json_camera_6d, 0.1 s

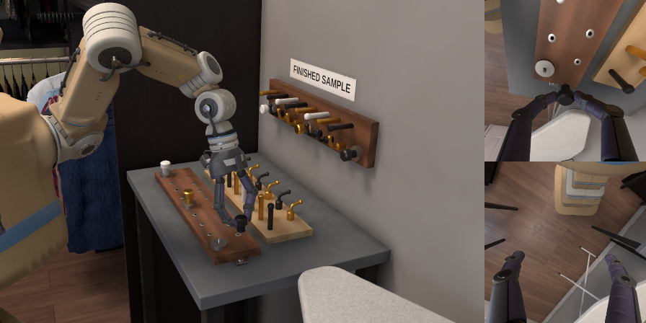R -365 106 593, -2 93 36, 59 -28 75, 126, tips 0 -74 146, 0 74 147. L -5 117 1024, 20 97 15, 72 -25 65, 21, tips 0 20 145, 0 -18 146. Base. Camera 1423, 1 -93 -36
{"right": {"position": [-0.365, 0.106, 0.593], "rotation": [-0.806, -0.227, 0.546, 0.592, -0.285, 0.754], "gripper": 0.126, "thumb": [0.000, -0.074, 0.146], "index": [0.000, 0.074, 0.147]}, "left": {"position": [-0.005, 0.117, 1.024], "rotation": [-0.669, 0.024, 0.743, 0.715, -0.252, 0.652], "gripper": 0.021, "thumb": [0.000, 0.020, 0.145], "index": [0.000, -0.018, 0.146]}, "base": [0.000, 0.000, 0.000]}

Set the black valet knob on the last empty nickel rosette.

{"right": {"position": [-0.366, 0.106, 0.592], "rotation": [-0.806, -0.225, 0.547, 0.591, -0.287, 0.754], "gripper": 0.126, "thumb": [0.000, -0.074, 0.146], "index": [0.000, 0.074, 0.147]}, "left": {"position": [-0.039, 0.121, 1.019], "rotation": [-0.670, 0.015, 0.742, 0.717, -0.245, 0.652], "gripper": 0.006, "thumb": [0.000, 0.005, 0.140], "index": [0.000, 0.004, 0.136]}, "base": [0.000, 0.000, 0.000]}
